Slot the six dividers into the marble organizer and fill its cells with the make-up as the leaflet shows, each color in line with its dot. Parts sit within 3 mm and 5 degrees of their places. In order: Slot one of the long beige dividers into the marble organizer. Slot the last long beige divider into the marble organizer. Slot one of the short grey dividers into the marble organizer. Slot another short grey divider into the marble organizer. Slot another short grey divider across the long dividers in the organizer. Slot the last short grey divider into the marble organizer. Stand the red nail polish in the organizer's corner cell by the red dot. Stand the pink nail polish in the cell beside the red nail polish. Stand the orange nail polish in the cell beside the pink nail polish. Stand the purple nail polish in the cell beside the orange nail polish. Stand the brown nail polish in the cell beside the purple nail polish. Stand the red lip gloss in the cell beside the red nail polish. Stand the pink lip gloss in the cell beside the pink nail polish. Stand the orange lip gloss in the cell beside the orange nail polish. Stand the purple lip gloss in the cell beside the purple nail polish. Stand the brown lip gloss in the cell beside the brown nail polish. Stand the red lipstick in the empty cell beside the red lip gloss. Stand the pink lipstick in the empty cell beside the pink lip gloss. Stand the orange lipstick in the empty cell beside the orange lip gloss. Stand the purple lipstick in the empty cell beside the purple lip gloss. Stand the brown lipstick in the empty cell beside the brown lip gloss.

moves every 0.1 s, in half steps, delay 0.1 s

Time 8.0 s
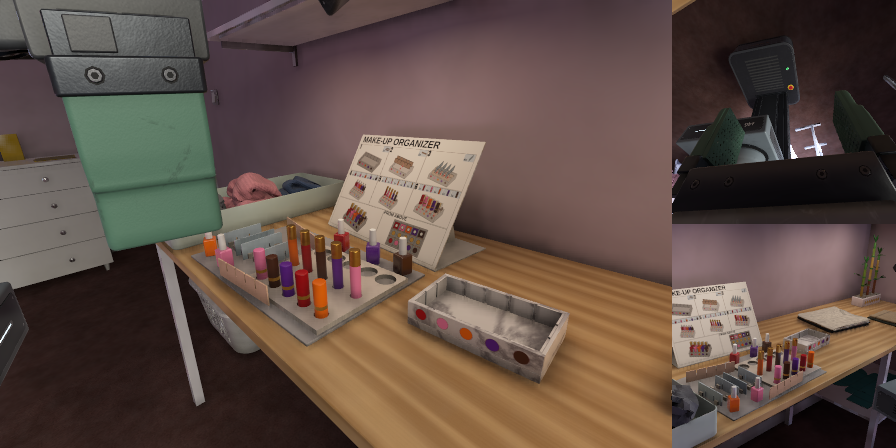C519 R478512291500600499548500412094e399432296

hold
B504500499
B514500496
B528500491
B541499486
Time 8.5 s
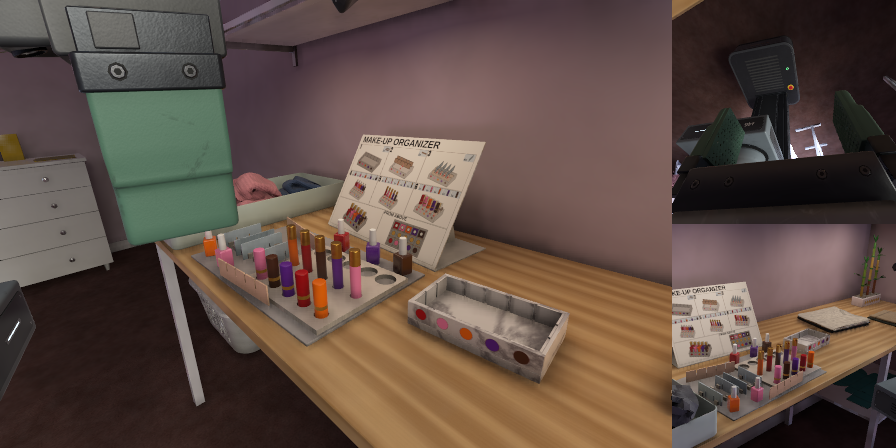C519 R481512292500600500548500412094e401432297

B551499483
B558499482
B562499482
B563499481
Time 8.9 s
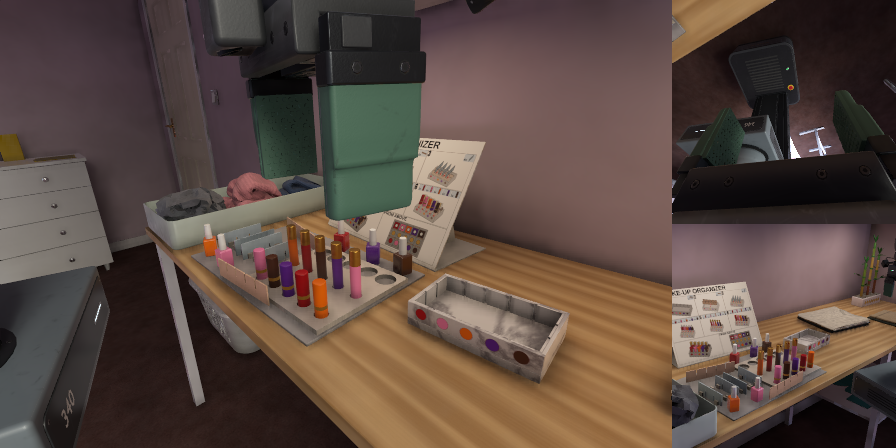C519 R498512297500600500544500410094e419432305

B560499482
B552499484
B542499487
B530500492
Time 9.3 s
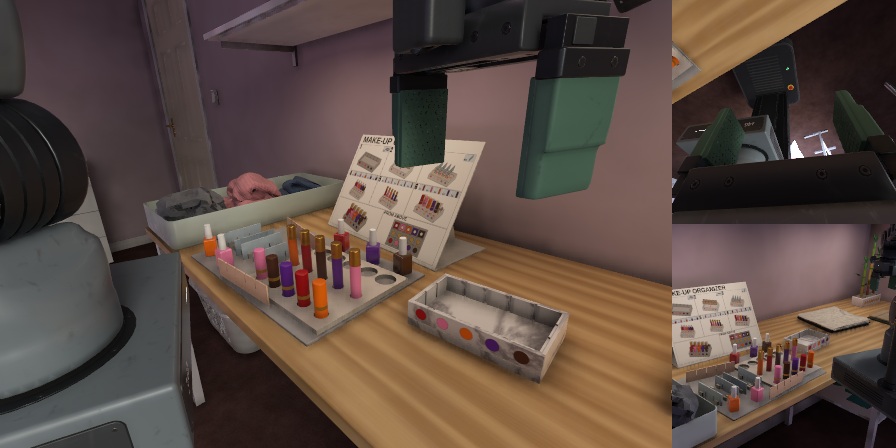C519 R523512302500600499539500408094e442432314

B516500496
hold
hold
hold
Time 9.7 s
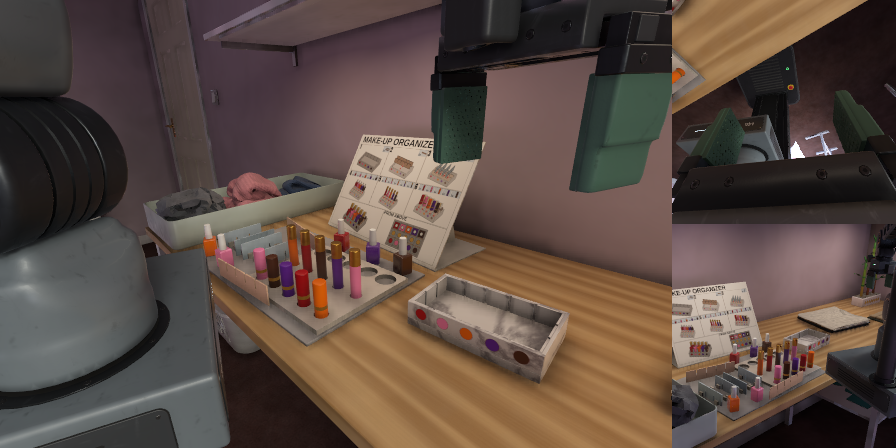C519 R528512303500600499538500407094e450432317

hold
hold
R499500502500500500460
R497504507500502500460
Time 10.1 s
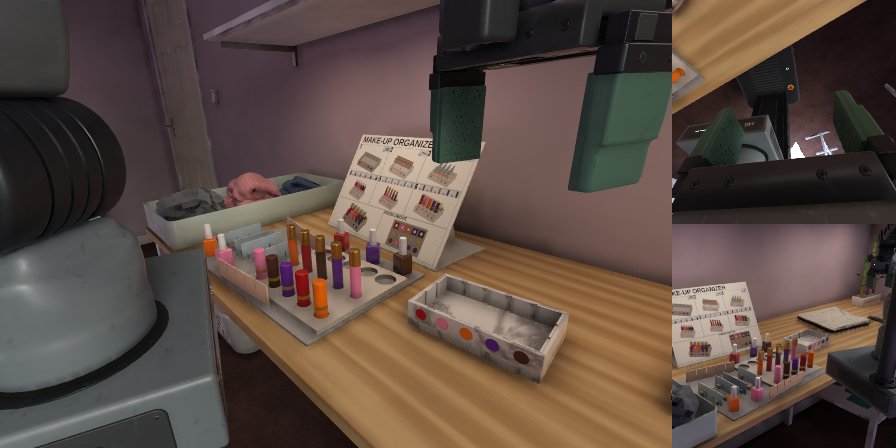C519 R528512303500600499537500407094e449432317

R492508517500504500460
R483514530500508500500
R476520545500512500500
R468526562500518500460
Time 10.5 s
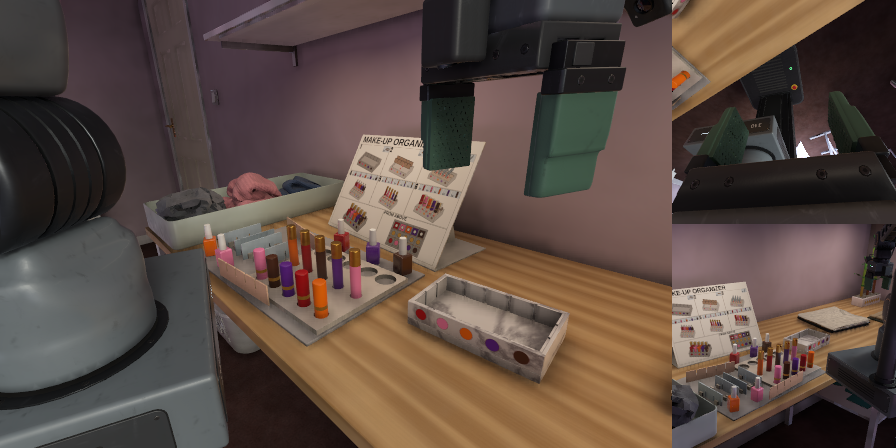C519 R526515307500600499533499406080e448432317

R461532574500522500460
R455538582500524500460
R451540586503524500460
R447540588503526500466
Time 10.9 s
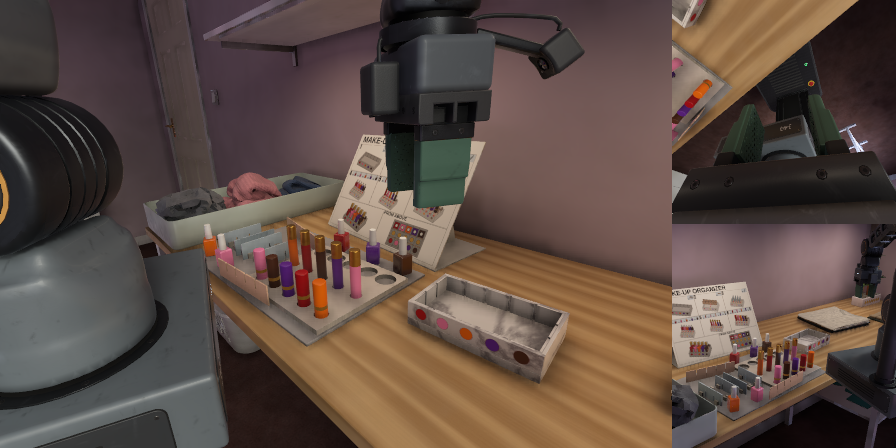C519 R517522323500600499518499402044e443431319

R445540587502526501500
R442542587502526501500
R444542586502526501500
R442542584502526501500
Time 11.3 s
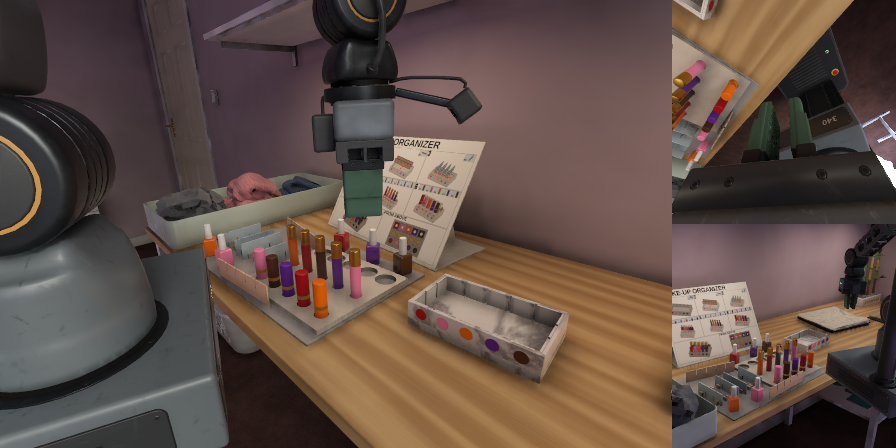C519 R505530342500600499499499400014e439431320

R439542585502526501500
R438540583501526498500
R436540582501526498500
R436542582502526501500
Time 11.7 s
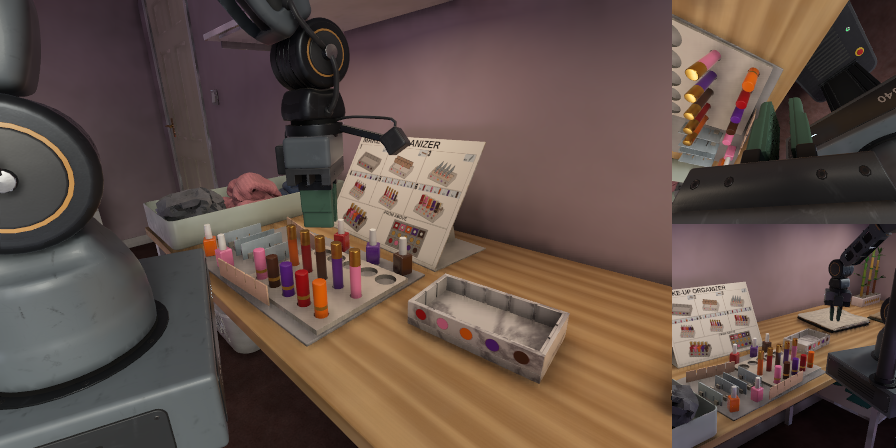C519 R493539360501600499480499402014e441431323

R435542581503526503500
R433540580502526501500
R430540577502526501500
R430542577502526501500
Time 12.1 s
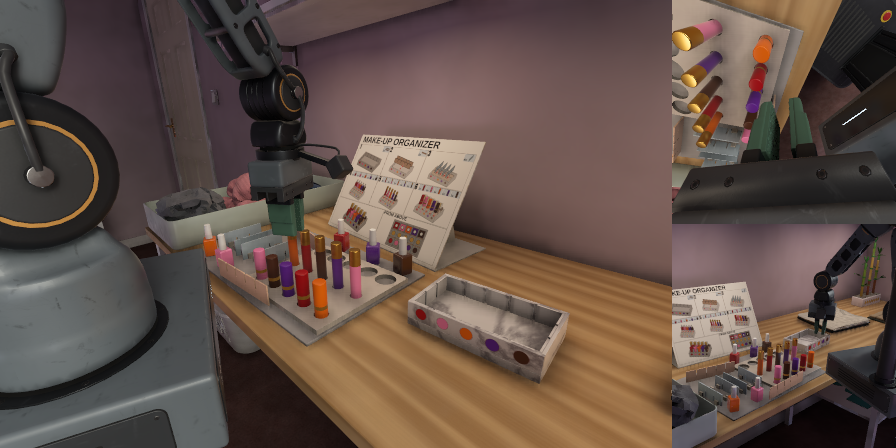C519 R479548377501600499461499408014e445433331

R431542576502526501500
R430544574502526501500
R428546573503526500500
R429548569502524501500
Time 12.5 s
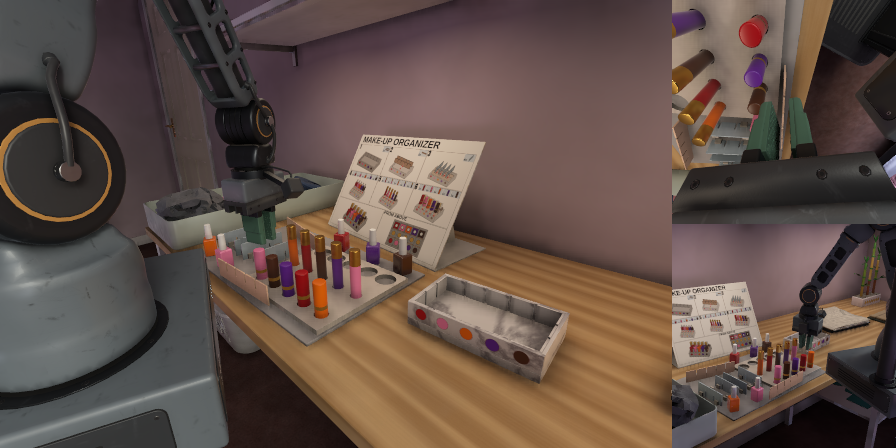C519 R464557393501600499444500417014e447436345

R434548562502524501500
R446546551502520501500
R457544540502516501500
R471538526502512501500
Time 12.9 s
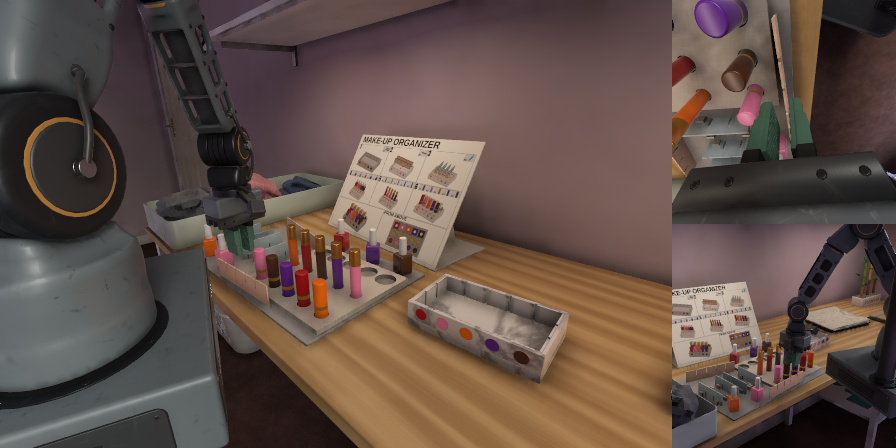C519 R451567404501600500432500427014e443443360

R485532516
R494522508
R497516503
hold
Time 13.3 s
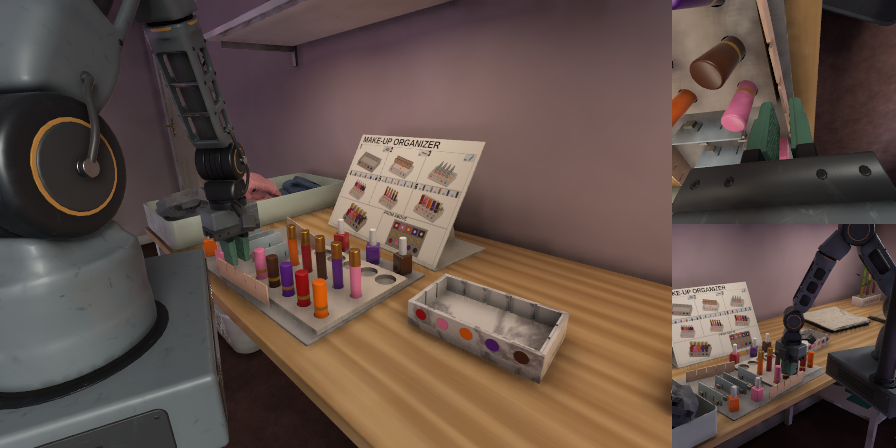C519 R448573408500600500429500429014e442448367

R500502500
hold
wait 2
R503510500500502500500
R504524501
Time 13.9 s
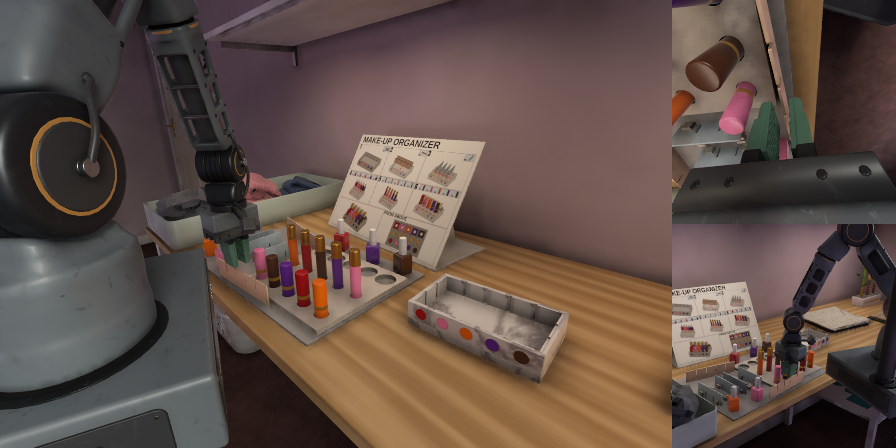C519 R447574408500600500429500429014e442449368

R504536501
R502540501
R500532500
R500522500
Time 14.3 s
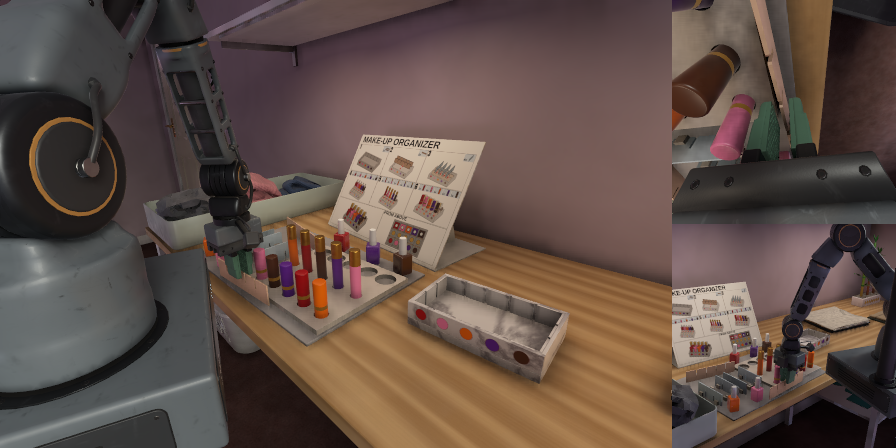C519 R448582408500600500429500430014e443453373

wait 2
R500500500
hold
R500500500500500500486
hold
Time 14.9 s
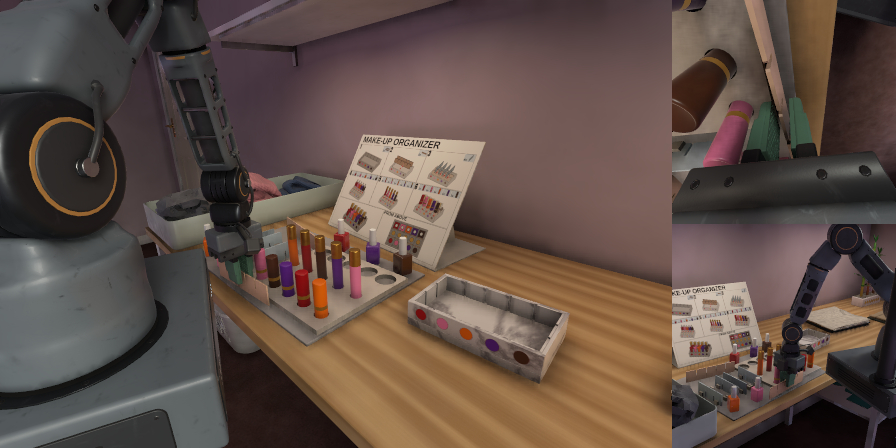C519 R448584408500600500429500430014e443455375

hold
hold
hold
hold
hold
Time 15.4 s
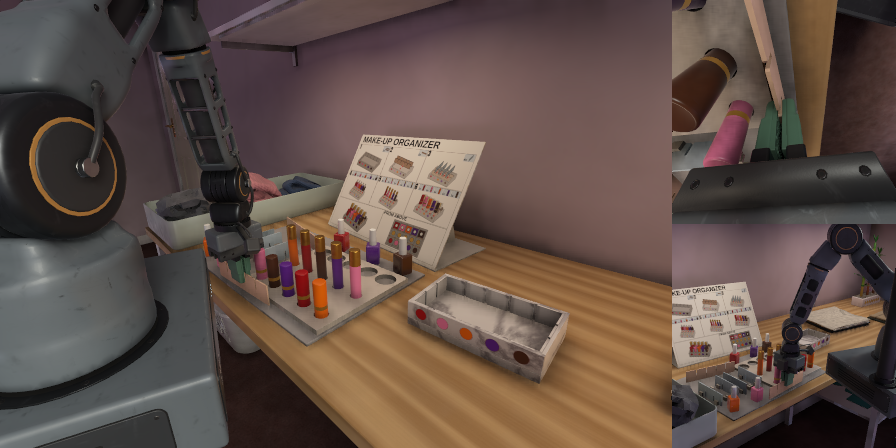C519 R448584408500600500429500430002e443455375

hold
R501490498
R501480498
R500462500
R501446498
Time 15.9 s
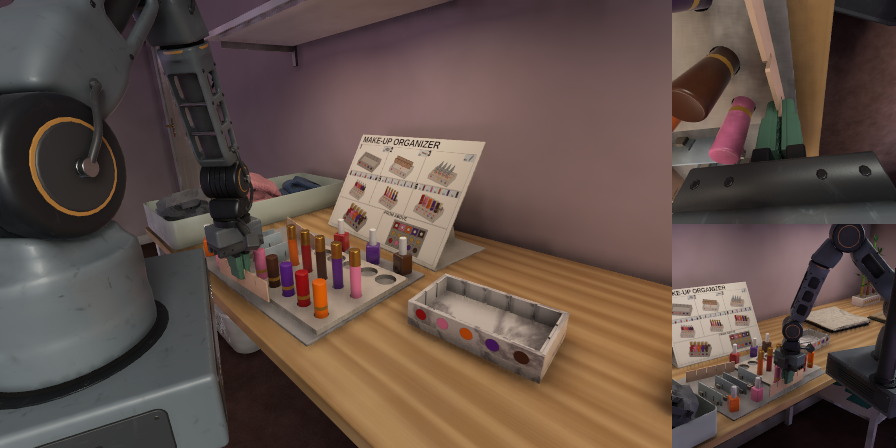C519 R448581408500600500429500430002e443453373

R511432496
R526426490
R549430483
R570438477
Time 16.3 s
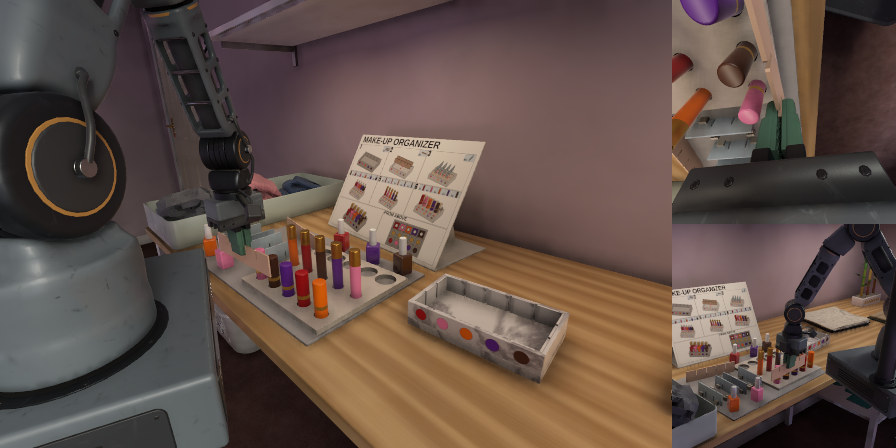C519 R452566406500600501429500430002e443445363

R588450471
R599462467498498499500
R603474465
R604480466
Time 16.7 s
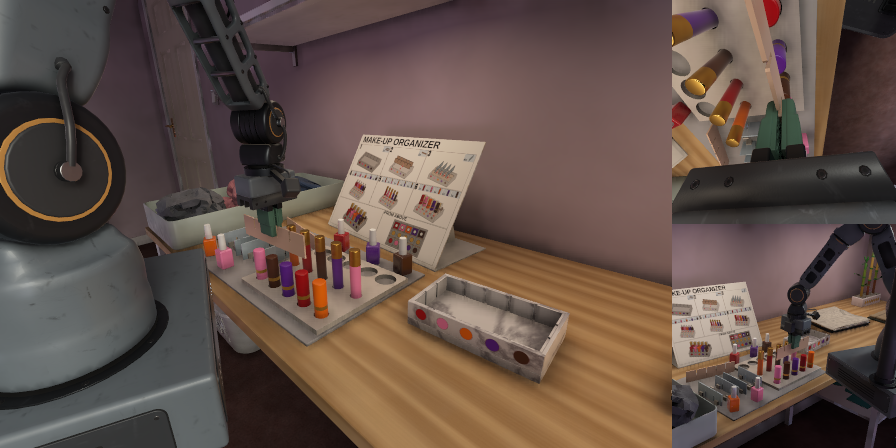C519 R468557401500600500429500430002e449440352

R607484466
R609488464
R609490464
R607490466
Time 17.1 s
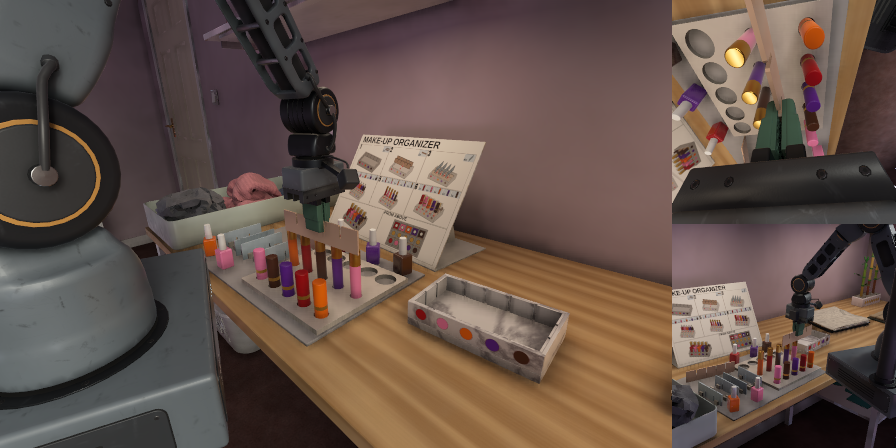C519 R493553392500600500429500429002e457440348

R607490466
R607490466498498499500
R609490464
R610492466
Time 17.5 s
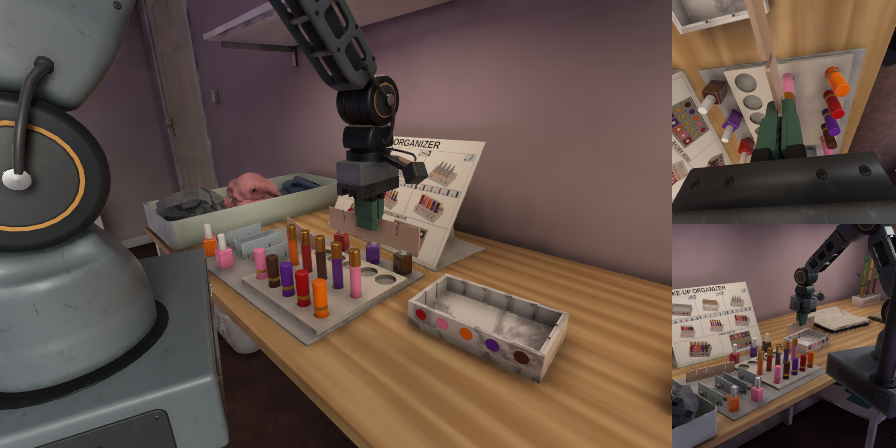C519 R516550385500600500430500429002e466442345

R609494464
R607498466
R607506466
R605516466
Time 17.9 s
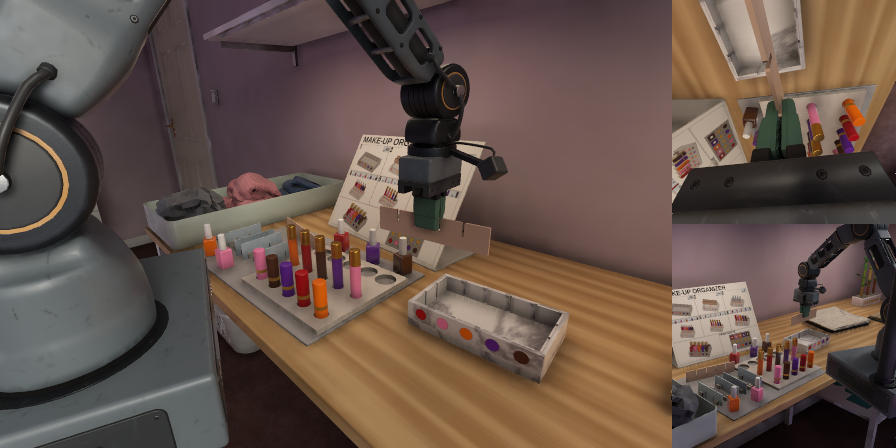C519 R538549377500600499430500429002e477448344

R594532470
R579546476501498498500
R554560484
R533566491
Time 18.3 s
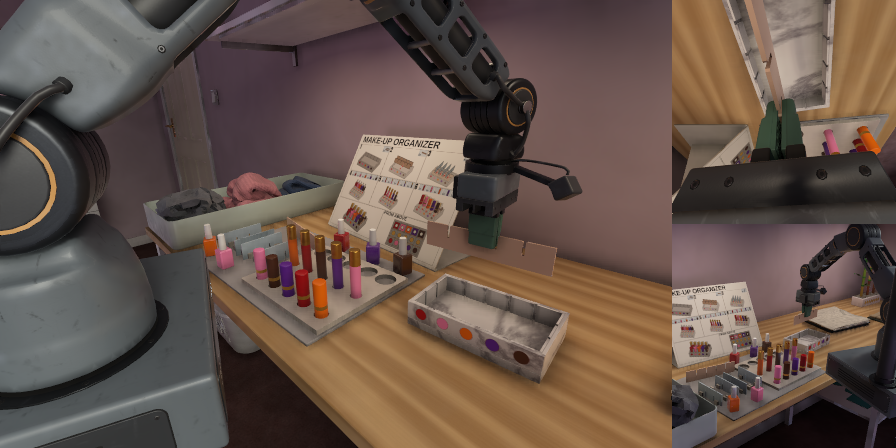C519 R557557371500600500430500428002e490458343

R515562497
R506552499
R501534498
R500520500
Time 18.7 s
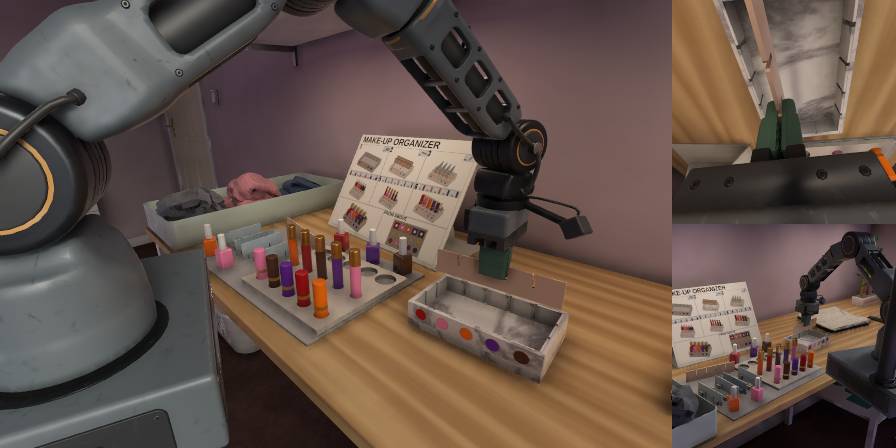C519 R559569370500600500430500428002e496466344

hold
hold
hold
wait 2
R500510500500502500500
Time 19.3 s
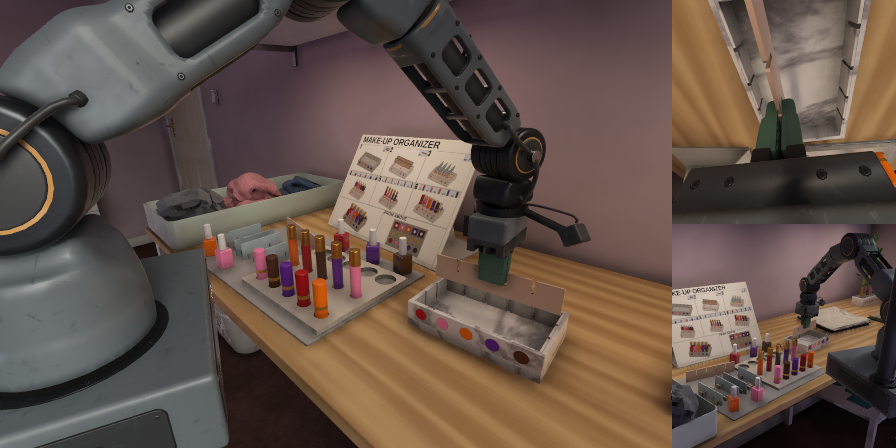C519 R559570370500600500430500428002e497468345

R499518502
R499520502
R500514500
R500508500
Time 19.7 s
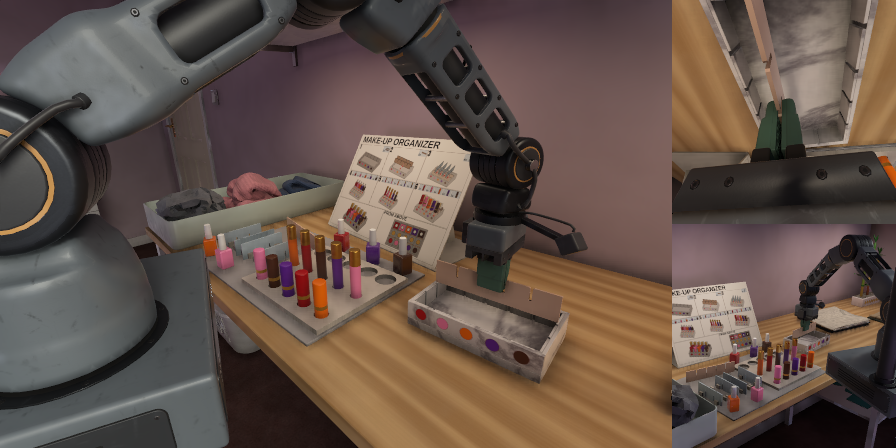C519 R559574371500600500430500429002e498469345

R500506500
R500506500
R500506500
hold
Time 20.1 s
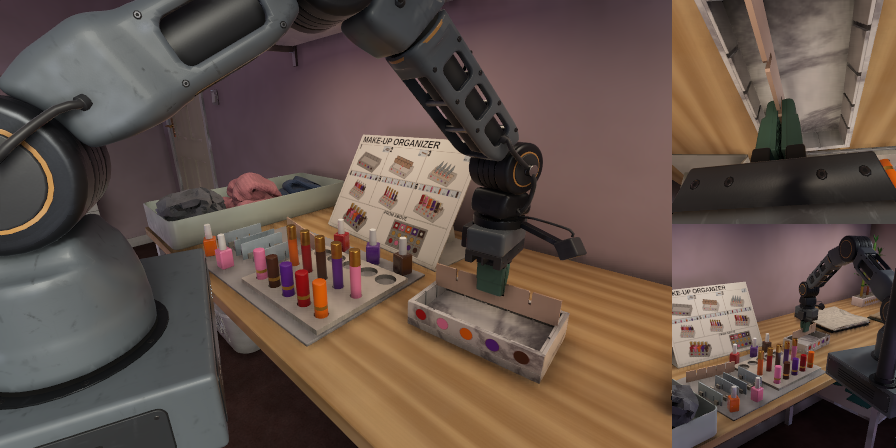C519 R559575371500600500430500429002e499470346

hold
hold
R500510500
R500520500
R500526500
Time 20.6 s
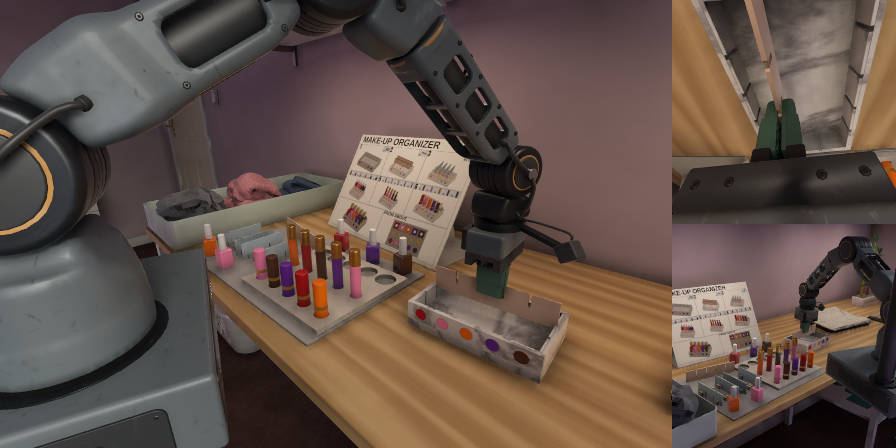C519 R559577371500600500430500429002e499471346

R500526500
R498522499
R500514500
hold
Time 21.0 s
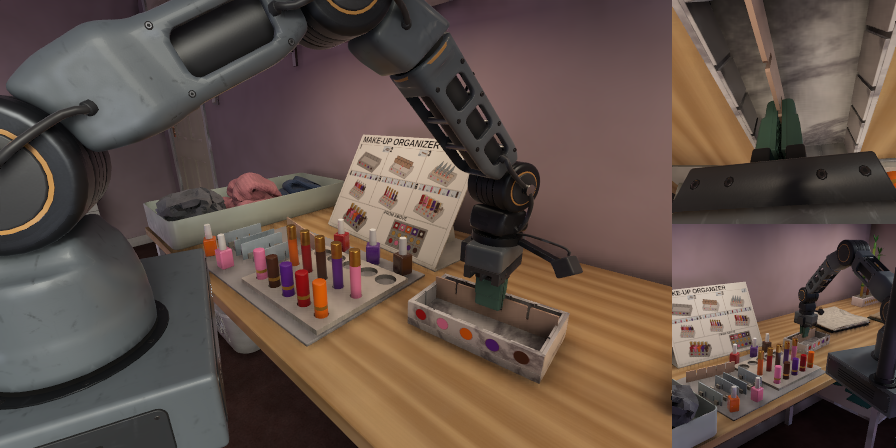C519 R559582371500600500430500429002e500474346

R500502500
hold
hold
R500502500500502500512
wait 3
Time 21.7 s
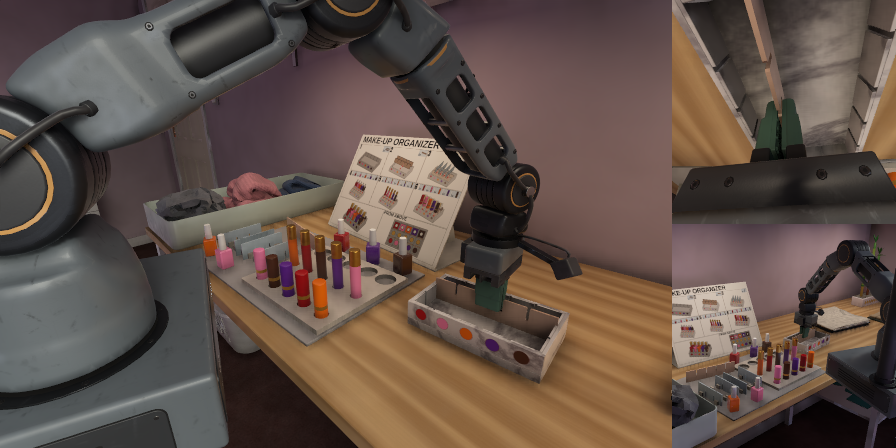C519 R559582371500600500429500429006e501475346

hold
hold
hold
hold
R498492499
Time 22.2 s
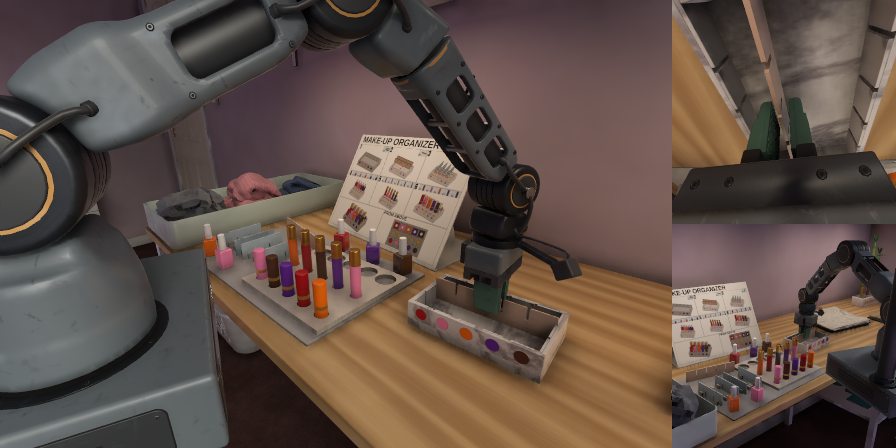C519 R559582371500600500429500429014e501475346

R498482499
R499468502
R496462505
R485464519
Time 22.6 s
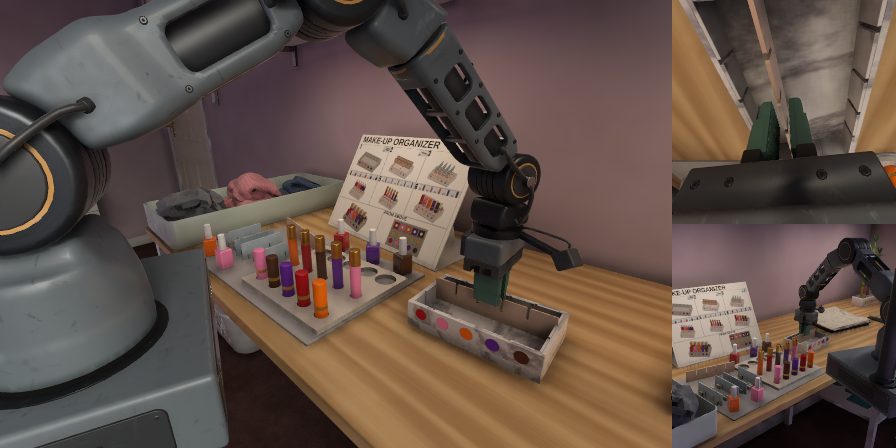C519 R559578371501600500429501430014e500472346

R471472533499502502500
R456480552499504502500
R444482563500506500500
R434486572500508500500
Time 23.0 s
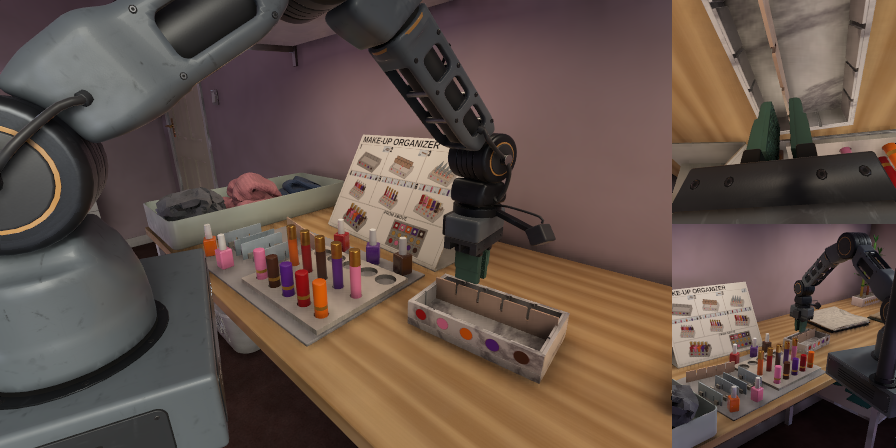C519 R552572379500600500428500431014e495467349

R430490580500508500500
R429494581500506500500
R429494581500506500500
R427494580500506500500
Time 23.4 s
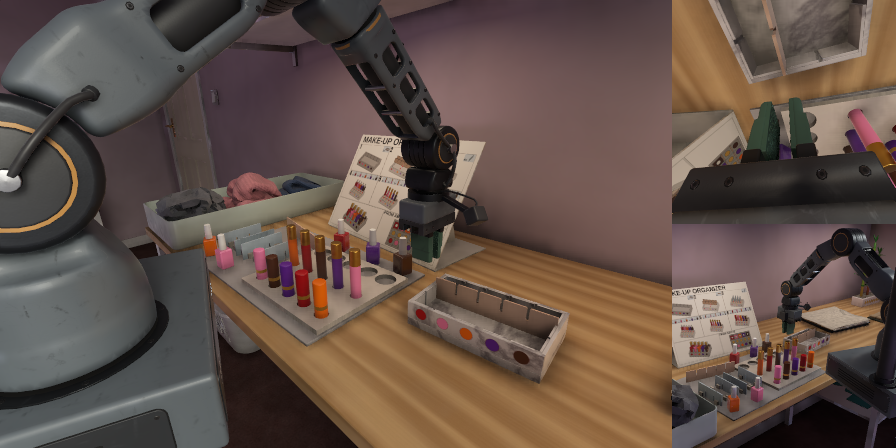C519 R537570396501600499424500435014e487463357

R428496583502508501500
R428496583502508501500
R429496581502506501500
R427496580500506500500
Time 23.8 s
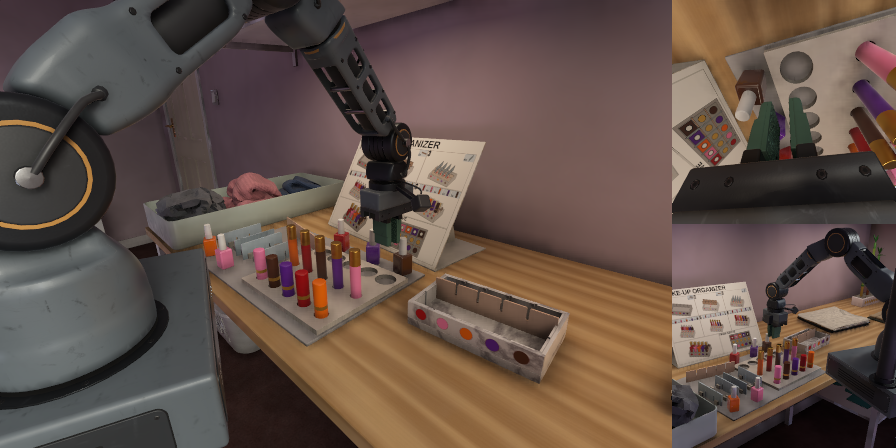C519 R522569414501600500421500439014e479463365

R429496581500506500500
R429496581500506500500
R429496581502508501500
R429496581502508501500
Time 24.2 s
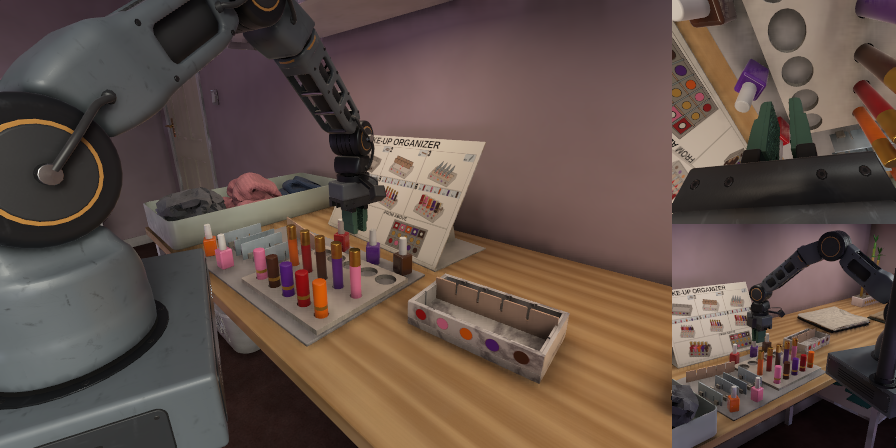C519 R509568429501600499418500442014e471465373

R427498580502506501500
R429500581500506500500
R429502581500506500500
R433506577502506501500
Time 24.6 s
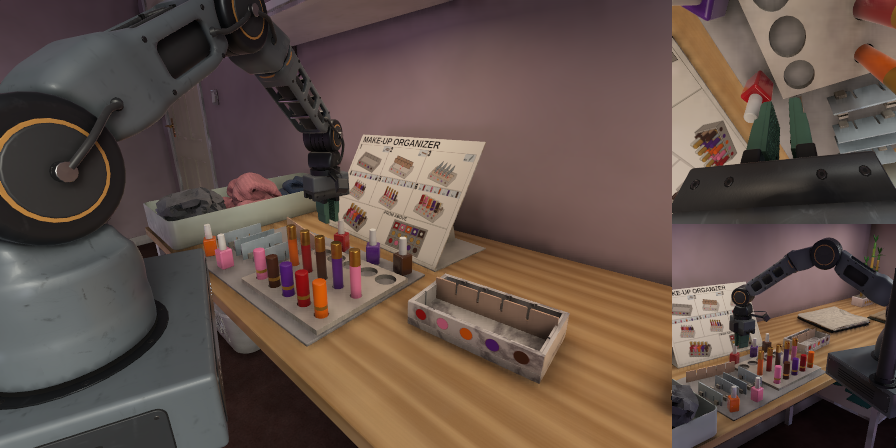C519 R491568448501600499415500447014e464471381

R438510571502506501500
R449514557500506500500
R462520544500504500500
R475522528
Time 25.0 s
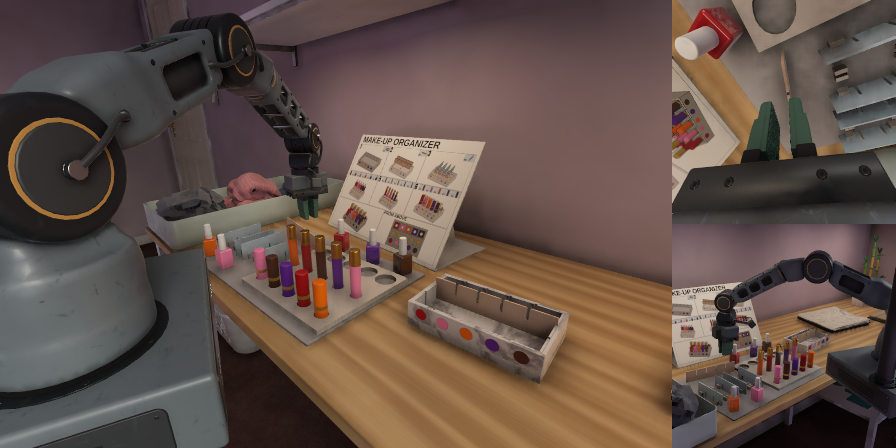C519 R479570462501600499413500451014e457481389

R486524517
R494518508
R499514502
hold
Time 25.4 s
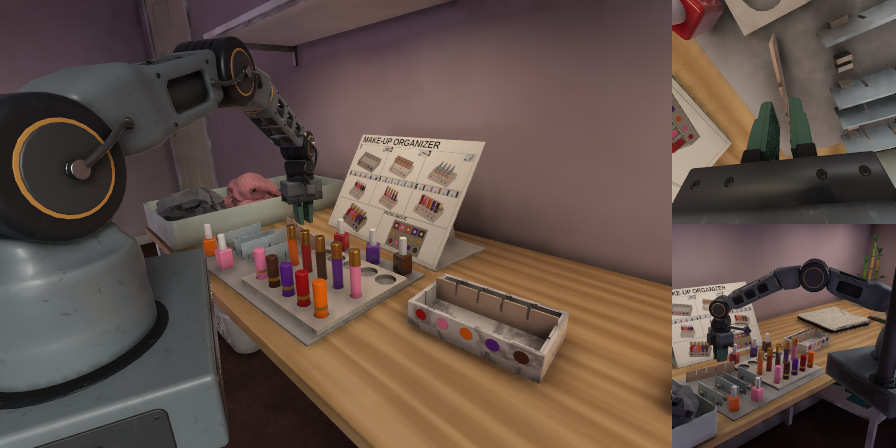C519 R476575466501600499413500451014e456488392

hold
hold
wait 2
R501510498500502500500
R503522497
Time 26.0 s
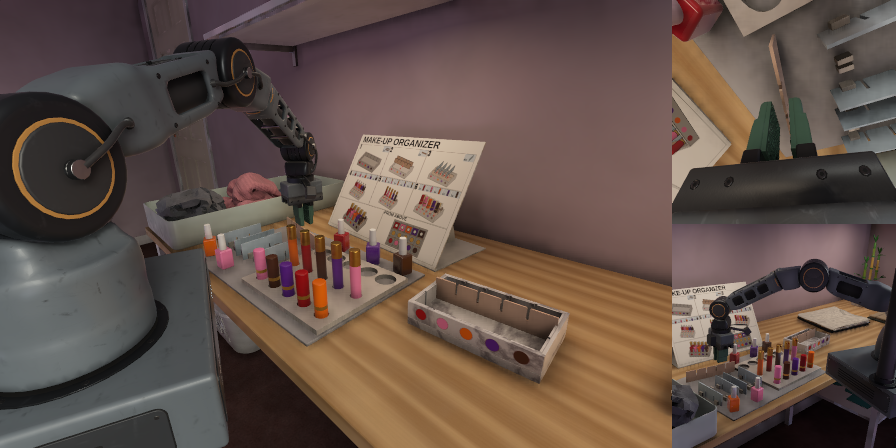C519 R476575465501600500413500451014e456488392

R503534497
R501536498
R500530500
R500520500
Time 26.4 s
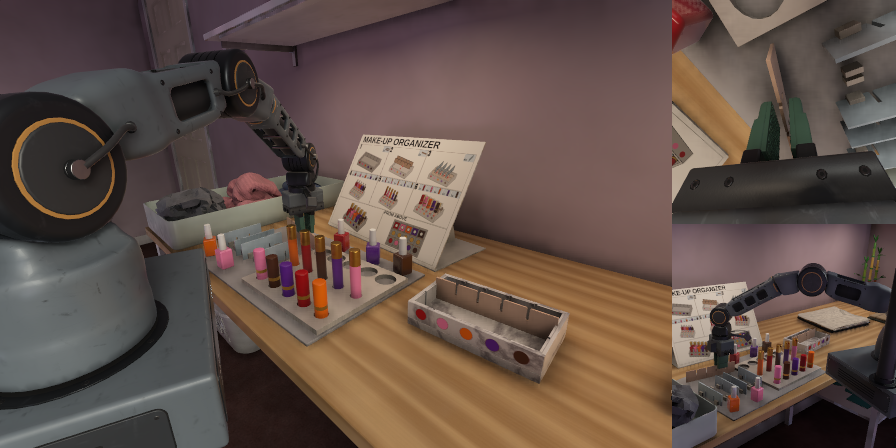C519 R477582465500600499412500452014e456492393

R500510500
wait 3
R500498500500500500486
hold
hold
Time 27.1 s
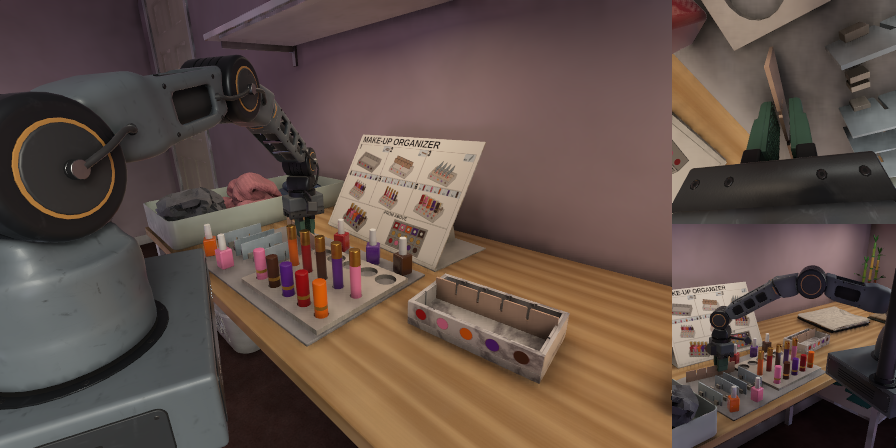C519 R477584465501600500412500452014e456493393

hold
hold
hold
hold
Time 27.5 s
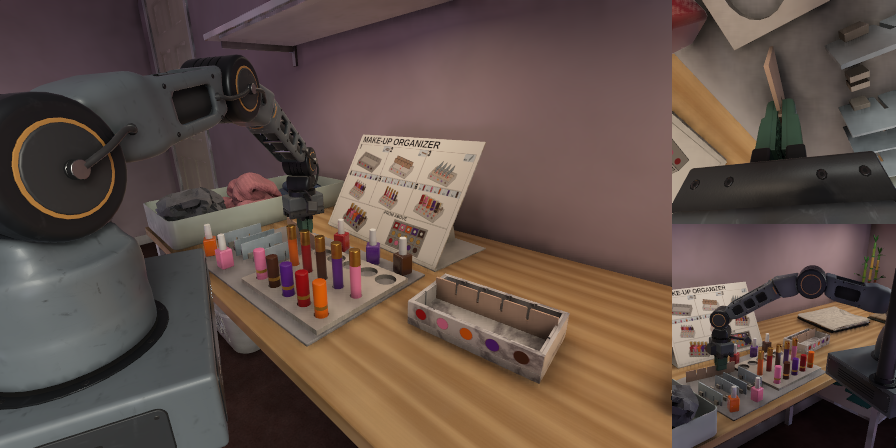C519 R477584465501600500412500452002e456493393

hold
R500492500
R501482498
R504470495
R508466491
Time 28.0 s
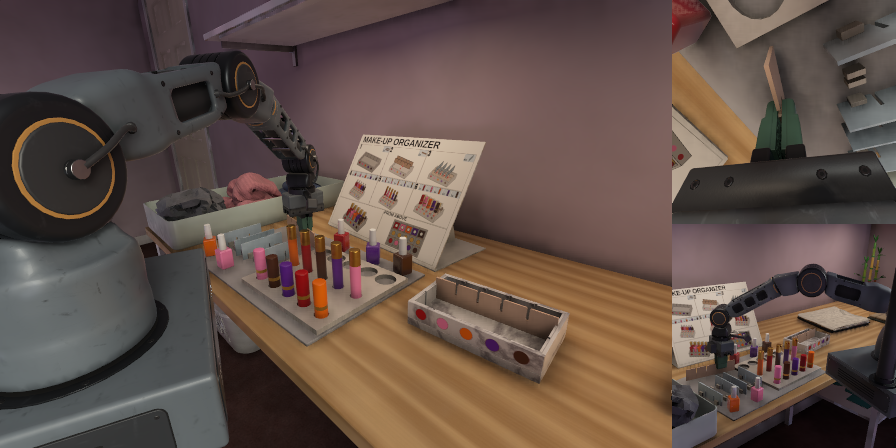C519 R477582465501600500412500452002e456492393

R519466477500498500500
R531472458500496500500
R546476440500494500500
R555480429500494500500
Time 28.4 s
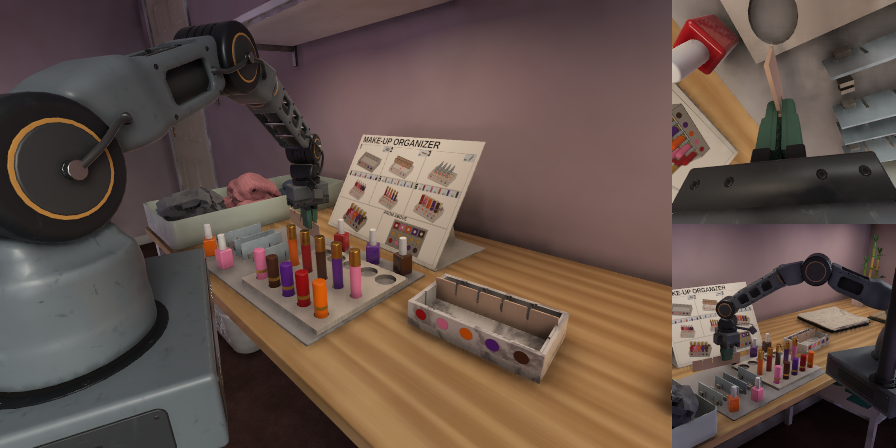C519 R482575458501600500413501450002e458483390

R561482421500494500500
R564484418500494500500
R566488415497494500500
R566490415497494500500
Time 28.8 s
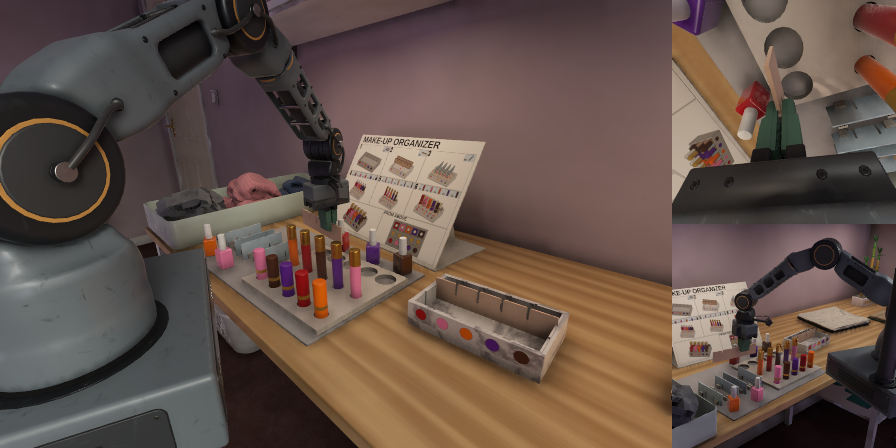C519 R493572444500600501415501447002e464471381

R566490415500492500500
R565490416500492500500
R564490415498494499500
R565492416498494499500
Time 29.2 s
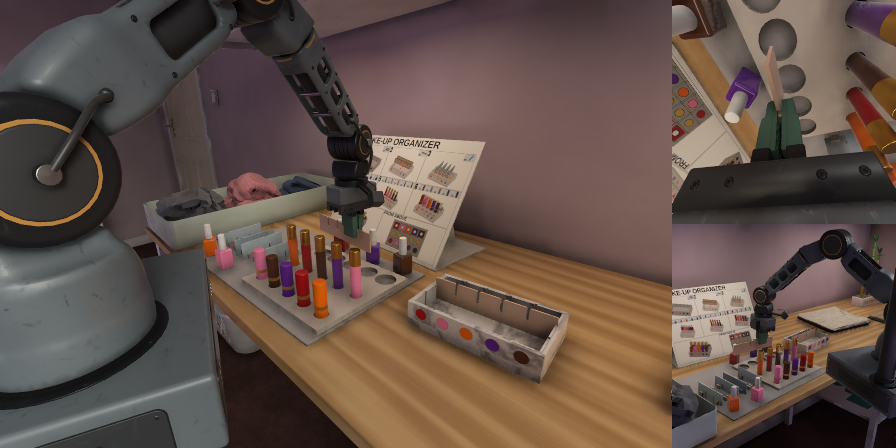C519 R509570424500600500419500442002e471464372

R566490415500494500500
R566492415500494500500
R566490415498494499500
R565490416498492499500
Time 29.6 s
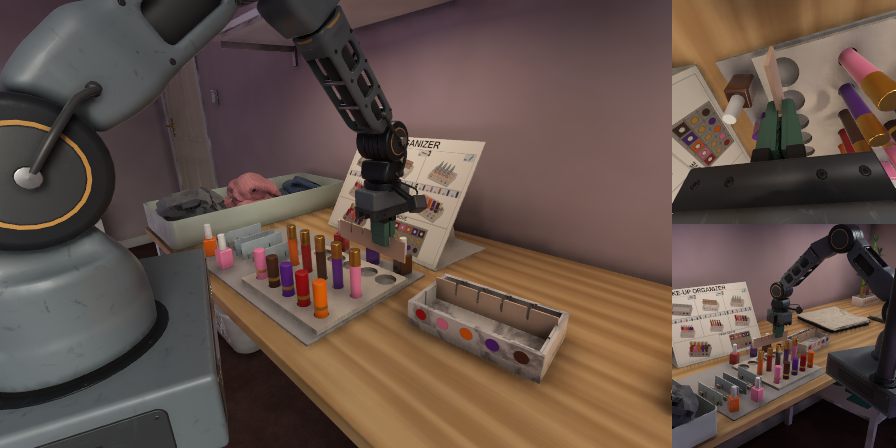C519 R523568405500600500421500438002e478459363

R565490416500492500500
R565492416500494500500
R565492416497494500500
R565492416498494499500
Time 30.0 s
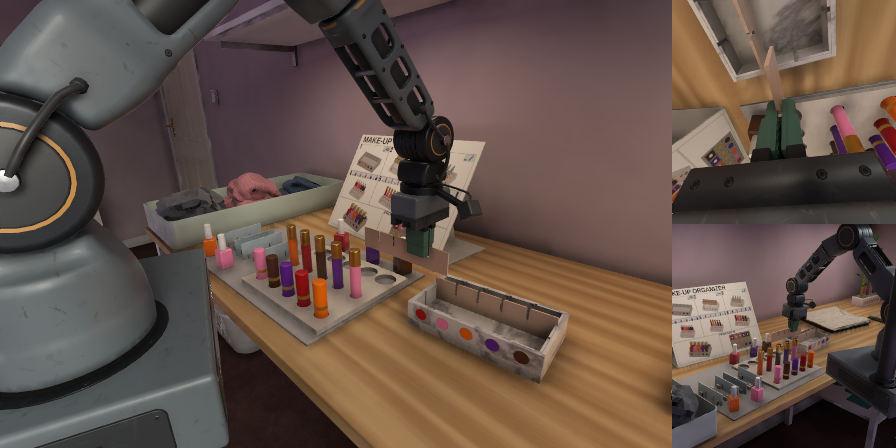C519 R537566387500600500425500434002e484458353

R566496415500494500500
R564498415500494500500
R560502423500494500500
R554506430498494499500
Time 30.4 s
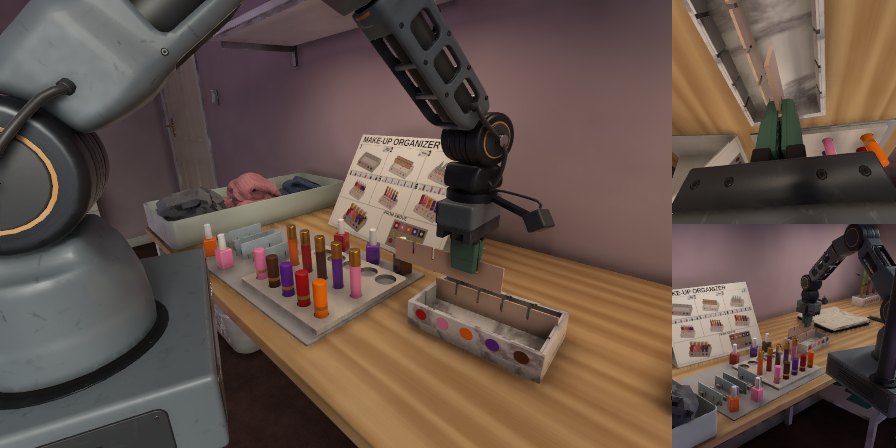C519 R550565369500600500428500431002e490459344

R545514444498496499500
R532520457498496499500
R519522474
R510522488
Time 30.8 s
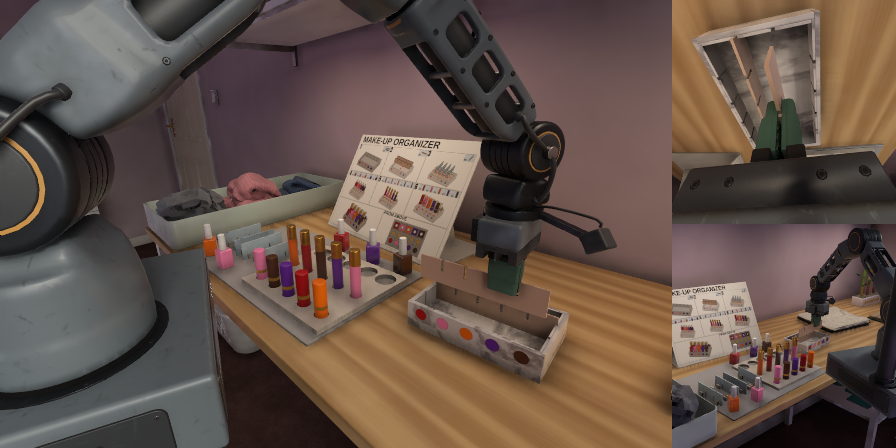C519 R559568358500600499430500428002e496463339

R505518497500500500500
R501514498
hold
hold
